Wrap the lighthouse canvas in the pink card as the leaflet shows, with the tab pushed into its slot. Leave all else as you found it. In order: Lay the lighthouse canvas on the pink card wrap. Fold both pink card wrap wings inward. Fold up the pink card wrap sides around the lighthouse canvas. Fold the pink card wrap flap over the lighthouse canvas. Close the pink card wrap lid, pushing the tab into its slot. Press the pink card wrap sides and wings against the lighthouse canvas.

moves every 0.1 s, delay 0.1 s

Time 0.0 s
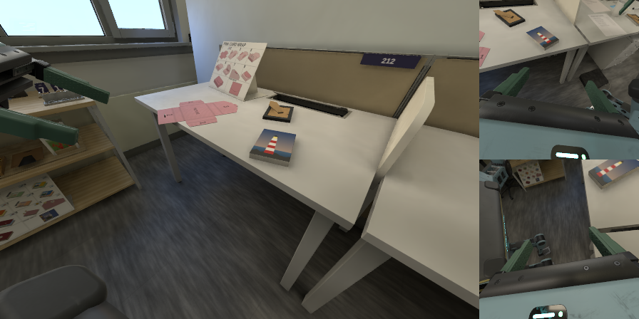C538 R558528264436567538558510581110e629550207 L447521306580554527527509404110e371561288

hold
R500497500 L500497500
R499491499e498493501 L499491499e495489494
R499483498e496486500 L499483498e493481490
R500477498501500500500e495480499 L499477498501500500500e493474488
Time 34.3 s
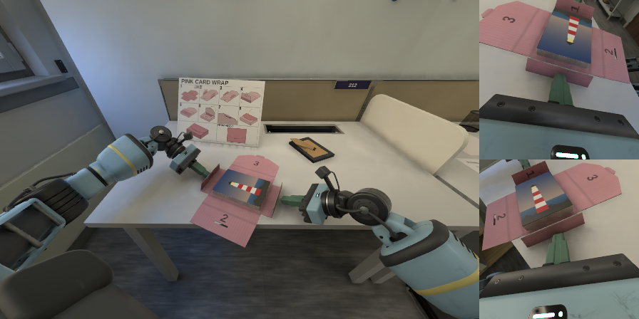C538 R536604332435557550561500579000e604585236 L472602359577557472466500406000e395575305

R496501500 L501501499
R493502501 L502502498
R490502502500501500500 L503503497
R490502503 L504503497500501500500
R490500502 L505500497
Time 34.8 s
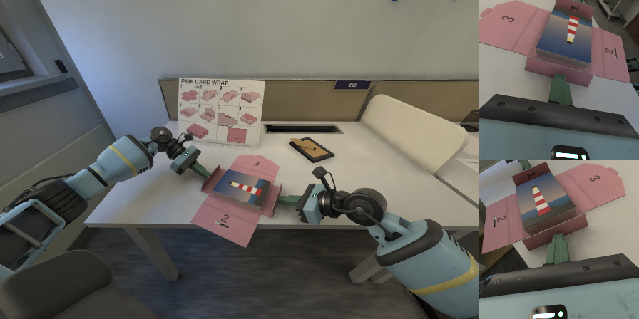C538 R534605332435557550561500579000e603585237 L473603358577557472466500406000e394575305

R492497503 L507497497
R492491503 L508491496
R490486503500500501500 L511486495
R486485504 L514486494
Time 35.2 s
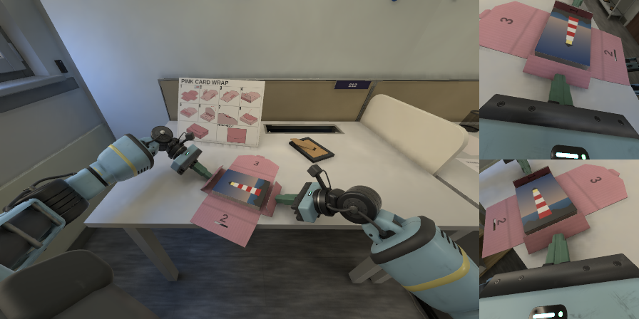C538 R531603333436558551562499579000e602584239 L473601357576558472466500406000e394574305

R483489506 L517489493
R481494507 L518494492
R481499507 L519499492
R484503506 L516502493
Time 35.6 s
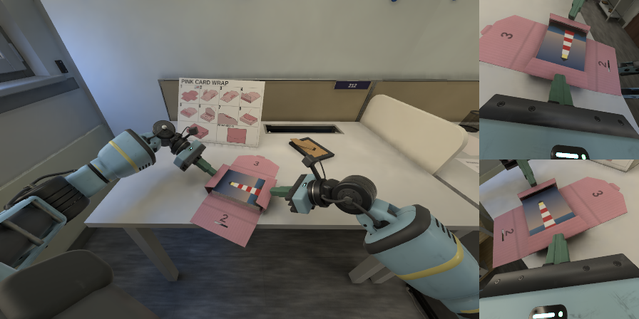C538 R526597336436557551562499578000e599582243 L479595355577558472465501406000e395574306

R487504504 L513504494
R492504502 L508504497
hold
hold
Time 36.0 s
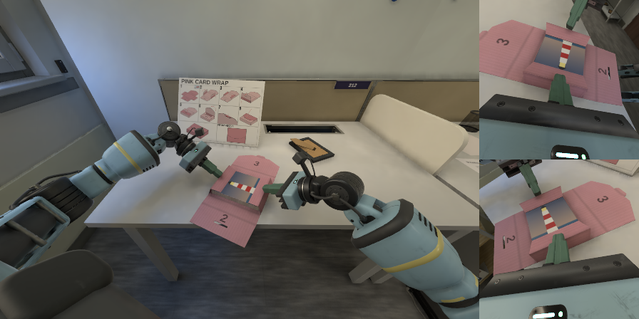C538 R522597338436557551562500578000e596582246 L484595353577557472465500406000e397574307

hold
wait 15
R498503500500498500500 L503502497500498500500
R499503500500496500500 L503502494500497500500
R500504500499494500500 L503503490499494500500
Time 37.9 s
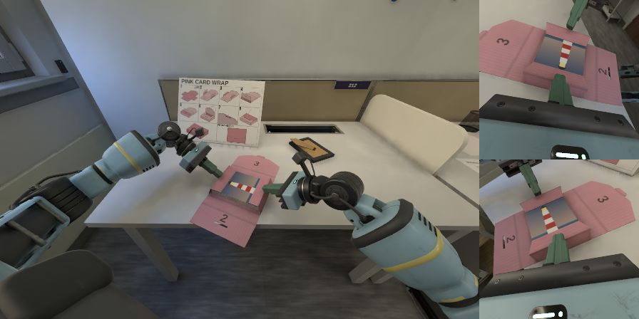C538 R521597338435557551561499579000e596582246 L484595353577558473466501406000e396574306

R501504501499492500500 L503503488499492499500
R501504501500490500500 L503503486500491499500
R501504501500490500500 L503503485500491500500
R501504501500490500500 L503503485499490500500
